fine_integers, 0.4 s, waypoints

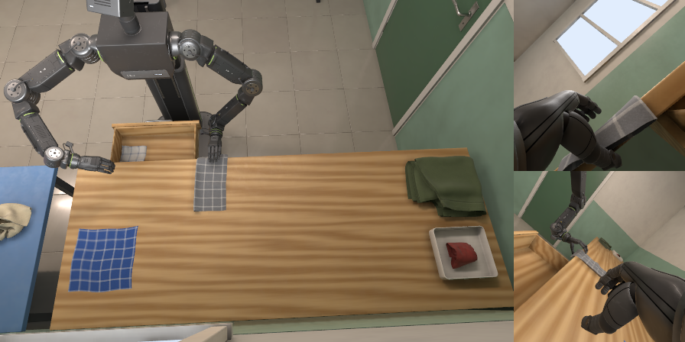R 477 -187 914, 1 35 -94, 4 94 35, 44, tips 13 11 105, 18 68 106, 3 68 105, -11 68 102, -23 69 92. L 401 248 781, 86 -5 -50, -50 3 -86, 65, tips 13 -1 105, 18 -78 105, 3 -79 105, -10 -79 102, -23 -78 91. Base. Camera 1063 432 2217, -38 2 -92, 5 100 0
47674,-18694,91392,592,30871,5514,4444,1263,1072,10472,1752,6802,10561,345,6751,10527,-1050,6824,10246,-2306,6942,9173,40131,24794,78086,-15513,16365,-9425,6538,1261,-54,10480,1754,-7849,10529,344,-7855,10514,-1049,-7902,10212,-2258,-7769,9066,0,0,0

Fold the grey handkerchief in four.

47632,-18695,91299,716,30852,5504,4517,1284,1054,10447,1749,6771,10562,343,6736,10526,-1052,6919,10246,-2308,6912,9171,39601,24833,79286,-15508,16329,-9442,6237,1257,-250,10480,1753,-7604,10529,344,-7755,10514,-1047,-7348,10210,-2276,-7512,9188,22,-1,0
